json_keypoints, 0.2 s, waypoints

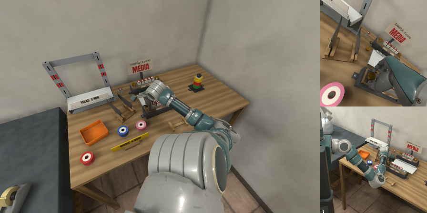R 314 -571 875, 0 1 -100, 65 -76 -1, 13, tips 15 28 124, 15 68 125, 7 43 67, -10 40 58, -22 40 53. Base. Head -72 47. Camera 75 -81 1446, 22 -65 -73, -95 -32 0
{"arm": {"points": [313.5, -572.1, 994.7, 303.1, -558.5, 874.8, 324.6, -583.6, 874.6], "thumb": [14.9, 27.8, 124.3], "index": [15.0, 68.3, 125.0], "middle": [6.7, 43.4, 66.7], "ring": [-9.5, 40.2, 58.5], "little": [-21.5, 40.1, 52.9]}, "base": [0.0, 0.0, 0.000], "head": [-1.249, 0.813]}

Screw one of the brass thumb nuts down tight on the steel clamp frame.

{"arm": {"points": [313.0, -573.4, 995.7, 299.6, -566.1, 875.6, 328.8, -578.8, 875.8], "thumb": [14.6, 28.7, 124.2], "index": [15.1, 67.1, 124.9], "middle": [6.7, 43.4, 66.8], "ring": [-9.6, 40.2, 58.5], "little": [-21.2, 40.5, 52.7]}, "base": [0.0, 0.0, 0.001], "head": [-1.247, 0.813]}
